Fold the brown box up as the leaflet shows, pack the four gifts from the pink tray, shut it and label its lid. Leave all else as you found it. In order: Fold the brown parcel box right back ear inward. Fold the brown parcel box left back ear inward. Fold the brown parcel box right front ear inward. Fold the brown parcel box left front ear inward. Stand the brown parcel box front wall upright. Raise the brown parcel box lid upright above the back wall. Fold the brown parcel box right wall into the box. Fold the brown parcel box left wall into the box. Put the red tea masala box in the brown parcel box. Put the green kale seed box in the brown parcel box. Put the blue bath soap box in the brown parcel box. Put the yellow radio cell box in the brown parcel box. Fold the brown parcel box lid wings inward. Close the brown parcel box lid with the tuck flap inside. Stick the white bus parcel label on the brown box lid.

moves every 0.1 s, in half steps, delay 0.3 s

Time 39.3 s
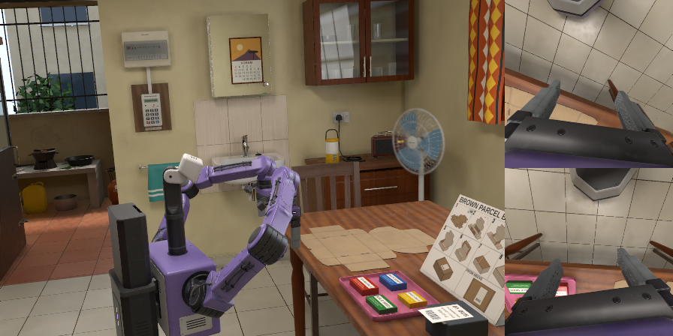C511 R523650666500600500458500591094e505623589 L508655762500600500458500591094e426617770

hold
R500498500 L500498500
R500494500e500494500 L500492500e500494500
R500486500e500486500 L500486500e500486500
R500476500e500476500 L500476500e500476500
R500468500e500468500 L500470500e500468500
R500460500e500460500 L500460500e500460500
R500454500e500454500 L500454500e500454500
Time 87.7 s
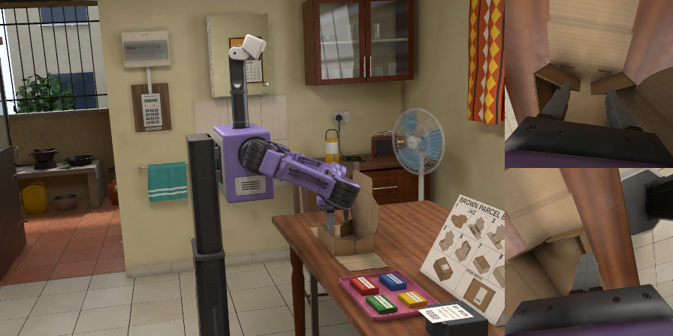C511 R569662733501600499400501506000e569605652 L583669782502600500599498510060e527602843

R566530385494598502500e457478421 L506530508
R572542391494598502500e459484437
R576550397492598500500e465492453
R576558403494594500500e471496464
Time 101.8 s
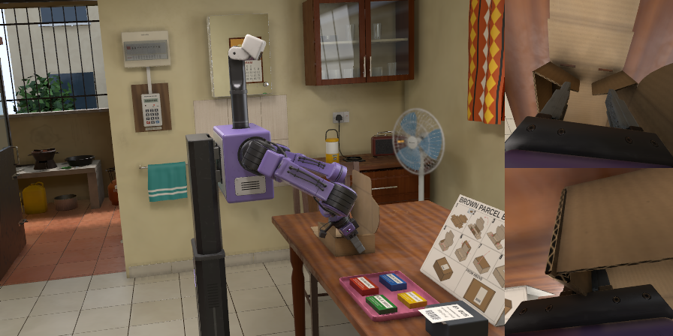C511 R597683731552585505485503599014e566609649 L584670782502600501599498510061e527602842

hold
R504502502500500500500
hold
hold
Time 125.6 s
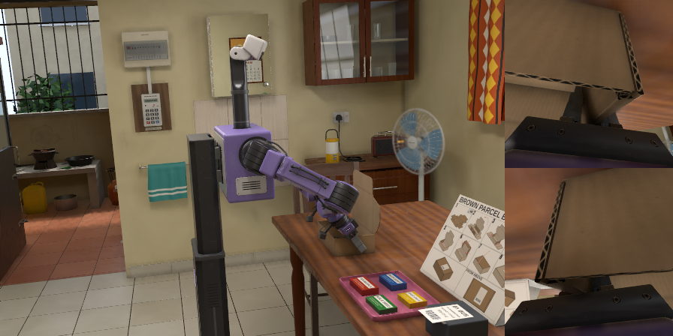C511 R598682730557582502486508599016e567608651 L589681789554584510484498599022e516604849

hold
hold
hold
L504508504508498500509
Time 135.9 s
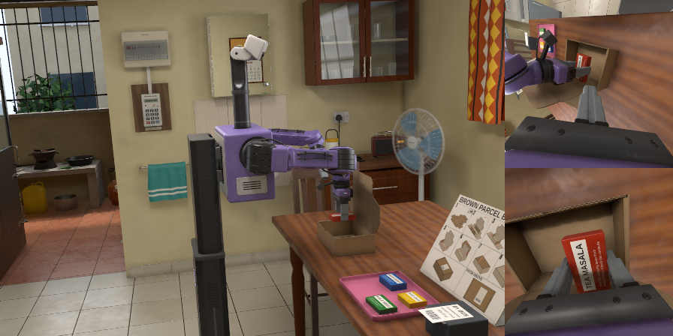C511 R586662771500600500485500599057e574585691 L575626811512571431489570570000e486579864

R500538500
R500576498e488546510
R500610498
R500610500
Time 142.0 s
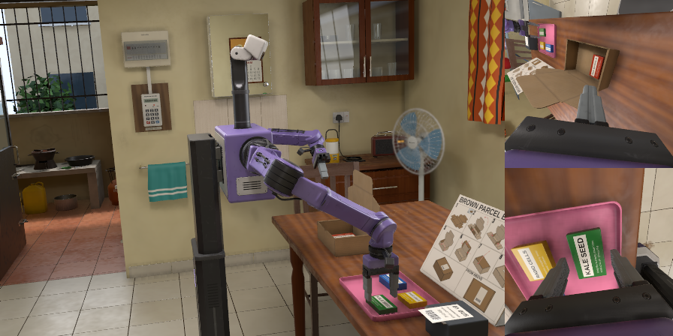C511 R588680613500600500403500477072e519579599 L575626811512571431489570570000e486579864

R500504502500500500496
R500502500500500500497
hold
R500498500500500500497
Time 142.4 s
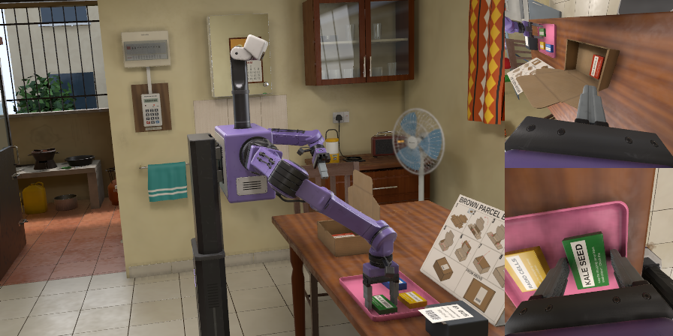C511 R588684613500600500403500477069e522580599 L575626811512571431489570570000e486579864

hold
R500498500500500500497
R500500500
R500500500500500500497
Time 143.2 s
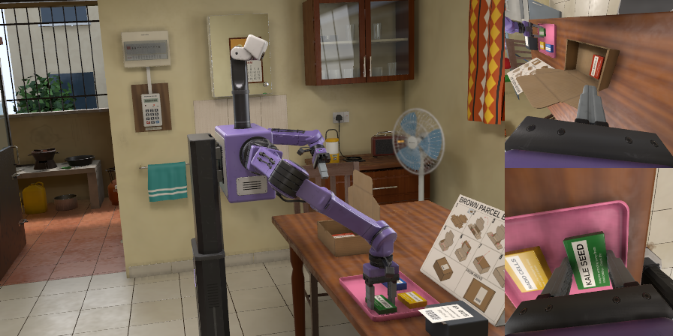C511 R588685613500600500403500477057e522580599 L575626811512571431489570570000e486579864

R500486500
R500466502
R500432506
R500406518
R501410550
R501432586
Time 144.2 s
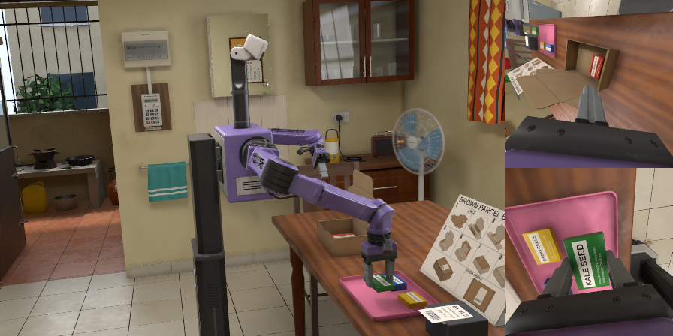C511 R588668620500600500403500477057e516578598 L574626811512571431489570570000e486579864

R502492628500552502500
R502490628500556500500
R502492630500556500500e577518533
R500492628502556500500e581514539
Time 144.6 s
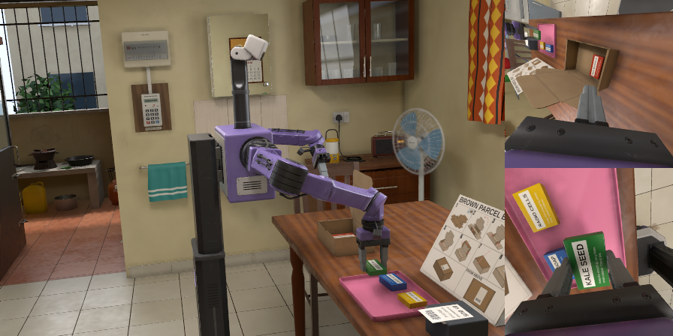C511 R589665642500600500400500493057e524579600 L575626811512571431489570570000e486579864

R500492628502556500500e583518547
R502490628500556500500
R502490630500556500500
R502492628500556500500
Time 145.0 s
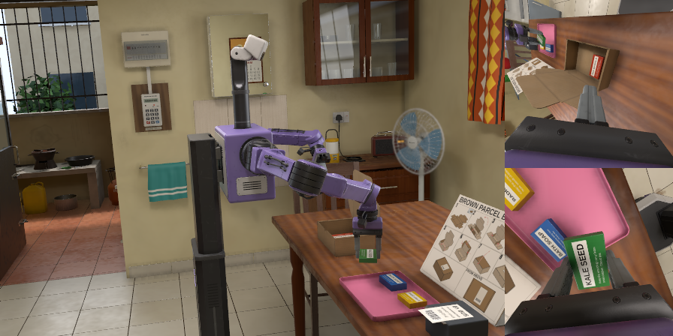C511 R589664665500600499403500525057e537581605 L575626811512571431489570570000e486579864

R502490628502558498500e581506579
R502490628502558498500e578506587
R500492628502556500500e574506597
R500496628500556500500e568504601
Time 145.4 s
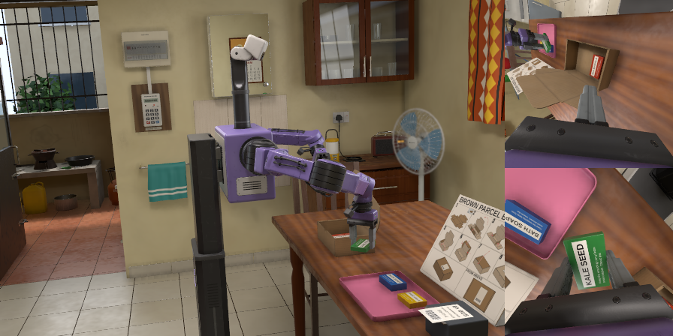C511 R589662687499600499417500556057e553583616 L575626811512571431489570570000e486579864

R498498628500556500500
R500498628502556498500
R498500628502556500500e544498617
R500500628502554500500e534504619
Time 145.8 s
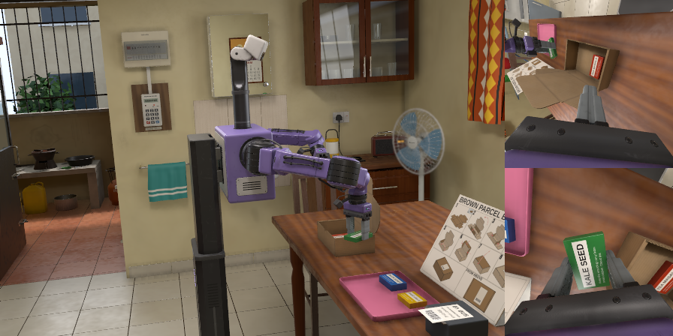C511 R590661709499600499441500580057e567584632 L575626811512571431489570570000e486579864

R498502628502544500500e524508618
R500502622502530498500e514510612
R497500586502516498500
R499500542
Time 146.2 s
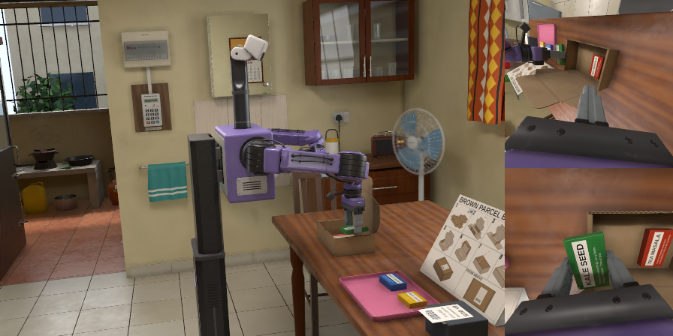C511 R589661732499600499471500596057e575583653 L575626811512571431489570570000e486579864

hold
hold
hold
hold
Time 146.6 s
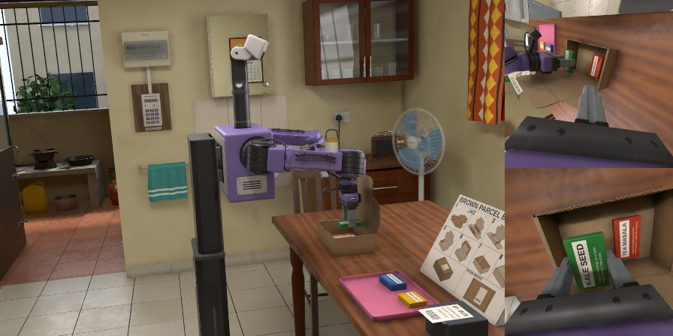C511 R589661748500600499484501599057e577584669 L575626812512571431489570570000e486579864

R502538500
R502576498e494542512
R500610496e490560518
R500610498e486564516
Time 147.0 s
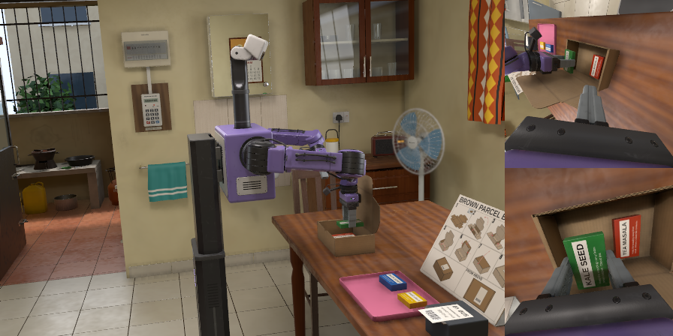C511 R589661748500600500484500599057e577584668 L575626811512571431489570570000e486579864

R498586500
R500556500
R500528500
R500516498
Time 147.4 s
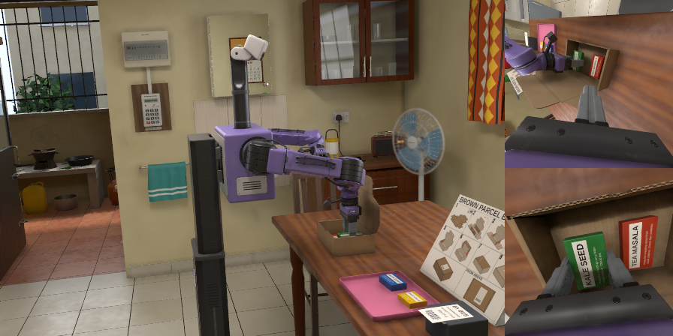C511 R589677748500600500484500599057e575593671 L575626811512571431488570570000e486579864

hold
R500504500500500500512
hold
hold
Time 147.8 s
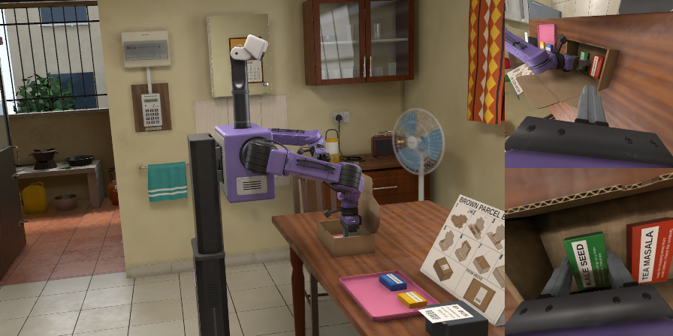C511 R589684748500600500484500599057e574597672 L575626811512571431489570570000e486579864

hold
R500494500
R500474500
R500448500e508474488
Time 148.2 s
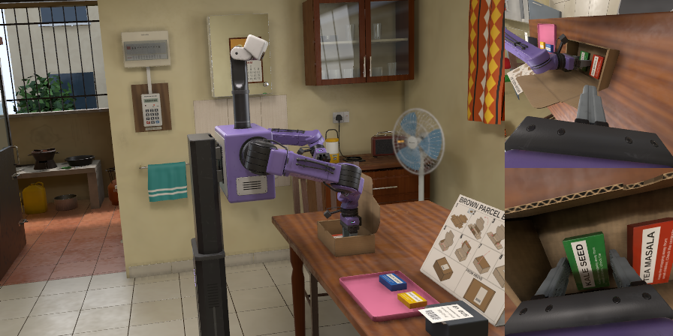C511 R589685748500600500484500599069e574597672 L575626811512571431489570570000e486579864

R500414498e512456482
R500394492e514444476
R501390468500488500500e509442450
R501406438500474502500
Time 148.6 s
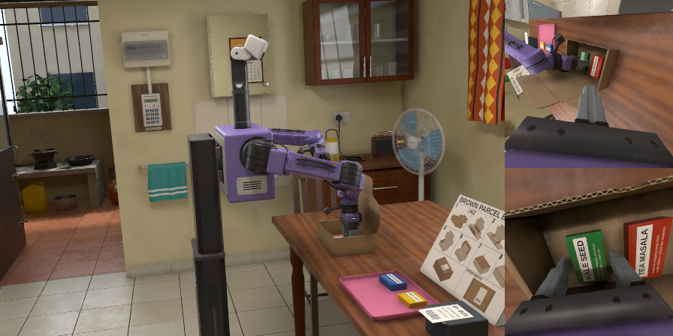C511 R589680748500600500484500599069e575595672 L575626811512571431489570570000e486579864

R500440404500454502500
R500472382500440502500e480486384
R502496370498430500500e468502377
R502504366498428500500e458510381
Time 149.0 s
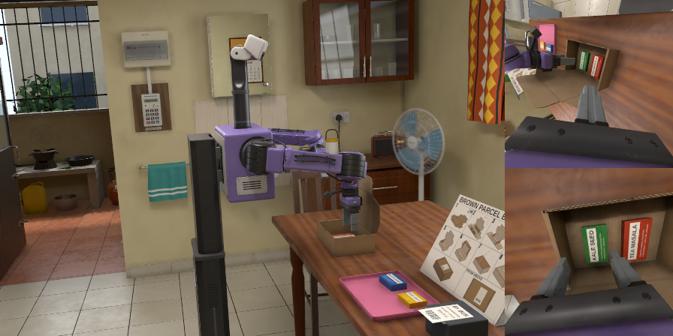C511 R590662742500600500475500597069e576586664 L575626812512571431489570570000e486579864

R506508368498428500500e450508387
R510510368498428502500e444504393
R518512370498426502500e438506401
R524514370498426500500
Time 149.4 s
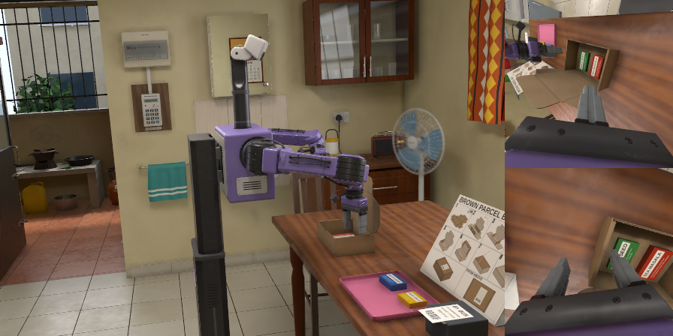C511 R590660720500600501439500580069e572584643 L575626811512571431489570570000e486579864

R530516371500426500500
R532518373500428500500
R536516375498428500500
R536516375498428500500e443502451
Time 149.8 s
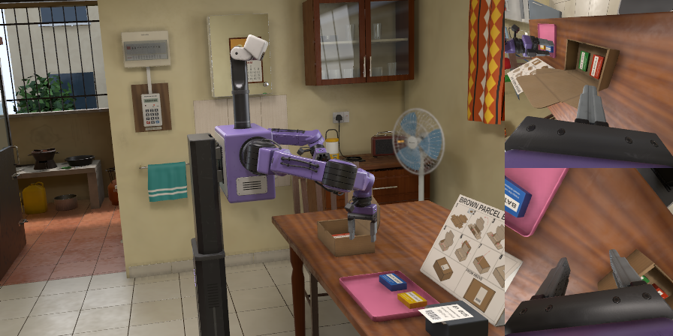C511 R593662697500600500411500546069e561585625 L575626811512571431489570570000e486579864

R536516375498428500500
R536518375500430500500
R536518375500450500500
R534516381
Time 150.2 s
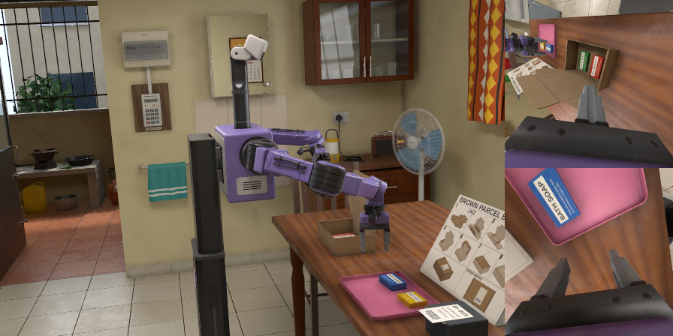C511 R599665676500600500400500504069e551584614 L575626811512571431489570570000e486579864

R523510418
R511504458
hold
hold
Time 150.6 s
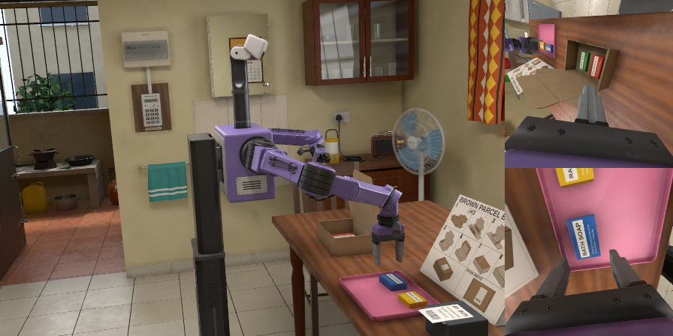C511 R605668654499600500403499477069e543583608 L575626811512571431489570570000e486579864

hold
hold
hold
R502528500
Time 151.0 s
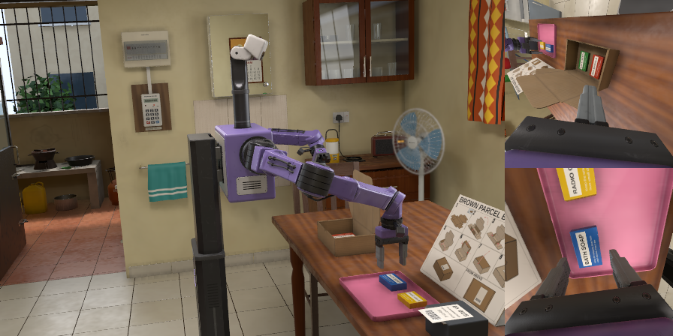C511 R606668652499600500403499477069e542583607 L575626811512571431489570570000e486579864

R504554502
R502578500
R502576500e514530514
R500562500e510528512
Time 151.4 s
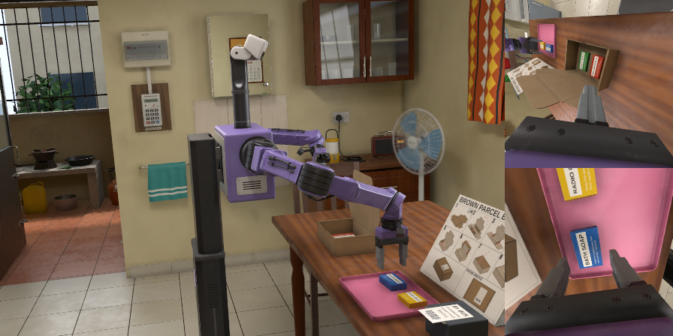C511 R606670651499600500403499477069e542583608 L575626811512571431489570570000e486579864

R500540500500500498500e504518506
R500518500
R500508500500500498497
R500502500500500500496
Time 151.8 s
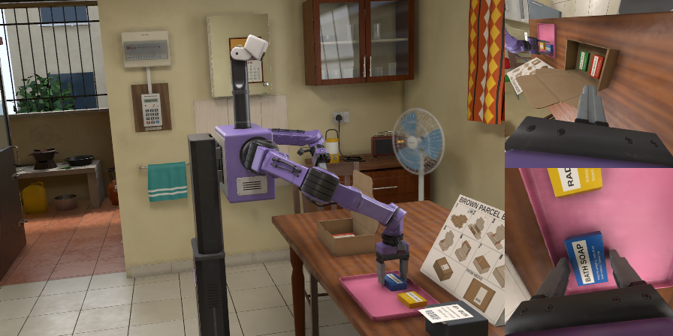C511 R607683652499600500403499477069e545588610 L575626811512571431488570570000e486579864

R500502500500500500497
hold
R500500500500500500497
hold
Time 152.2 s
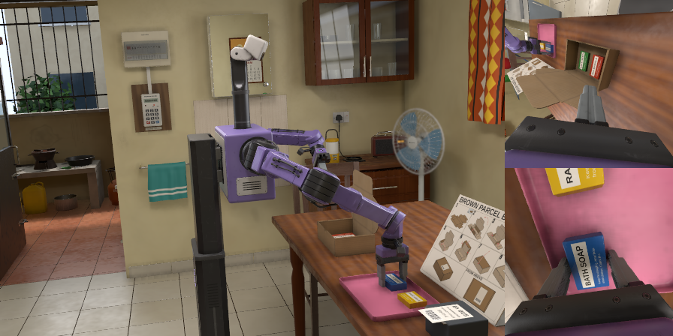C511 R607685652500600500403500477062e546589611 L575626811512571431489570570000e486579864

R500500500500500500497
hold
R500500500500500500497
hold
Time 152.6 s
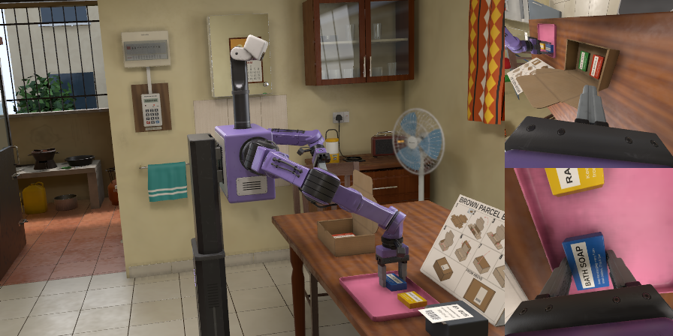C511 R607685652500600500403500477056e546589611 L575626811512571431489570570000e486579864

R498500500500500500497
hold
R500498500
R500486500500500500508
R500466500
R498430504
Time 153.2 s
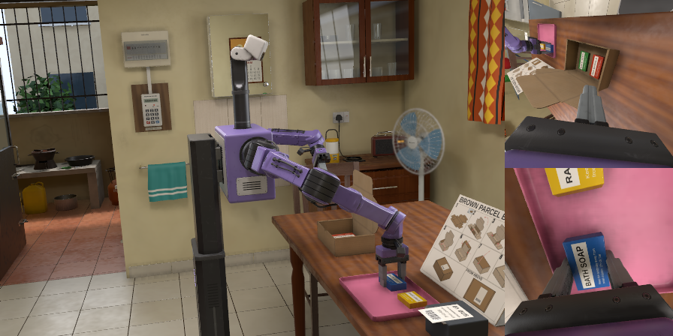C511 R607685652500600500403500477054e546589611 L575626811512571431489570570000e486579864

R496404516
R487406546
R475428580500502502500
R468456607500512502500
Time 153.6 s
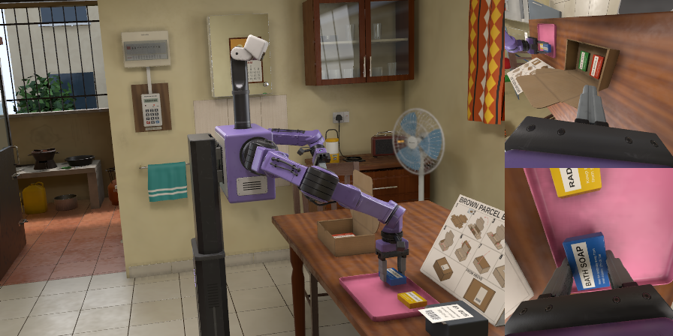C511 R607678652500600500403500477055e544587610 L575626811511571431489570570000e486579864

R466474619500524500500e538504527
R464484623500540500500e545508533
R464486623500552500500e551514543
R464486621500558500500
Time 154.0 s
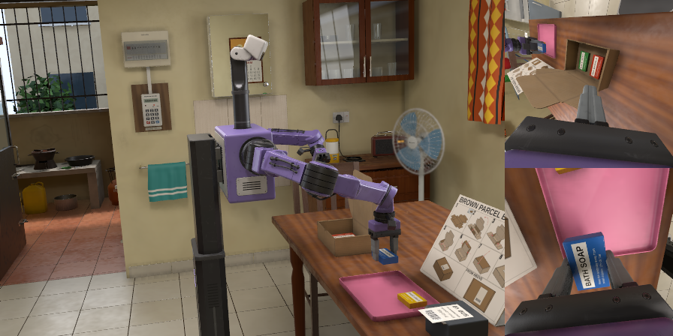C511 R602666665500600500402500481055e545583610 L575626811512571431489570570000e486579864

R464486621500560500500
R466486621502560500500
R466486623502562500500e559502571
R472488625502562500500e559504581
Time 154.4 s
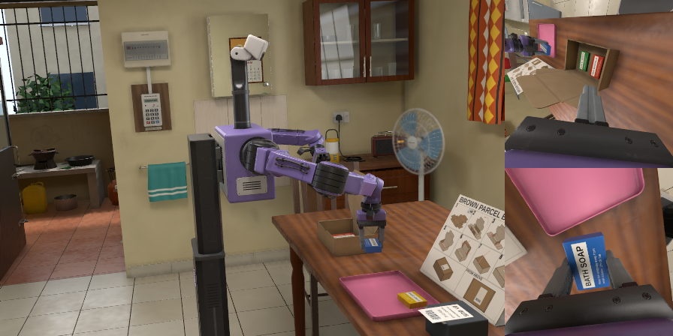C511 R596663687500600499401500511055e554585617 L575626811512571431489570570000e486579864

R474492624500562500500e560504595
R482496624500560500500e556500601
R486498626500560500500e550496607
R490500626502560500500e542498613
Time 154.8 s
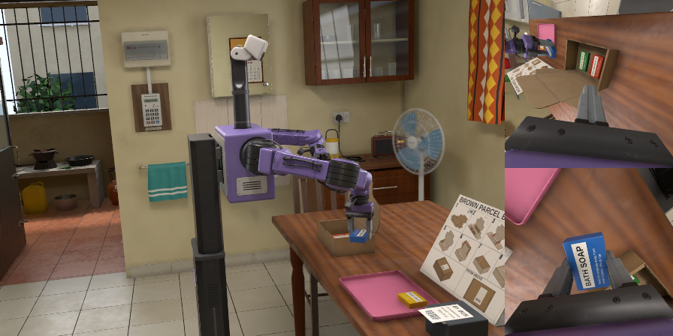C511 R591661708500600500411500546055e564585629 L575626811512571431489570570000e486579864

R492500626502560500500e534498617
R492500626502560498500e524500616
R492500626502562498500e516500622
R492498626502562498500e506504620
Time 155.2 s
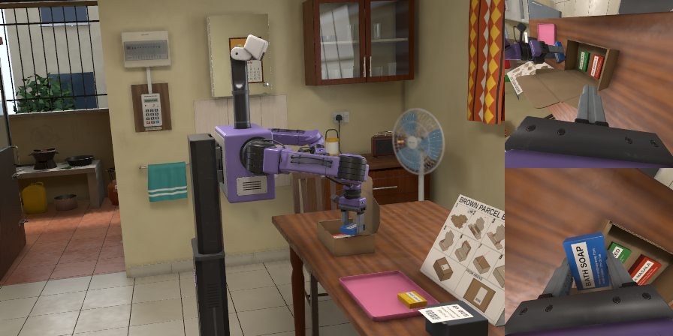C511 R588661730499600499433500575055e573585648 L575626811512571431489570570000e486579864

R492500626502560500500e498500622
R492500626502548500500e488502626
R494500618502534500500e480506618
R495498584502520498500e481508580
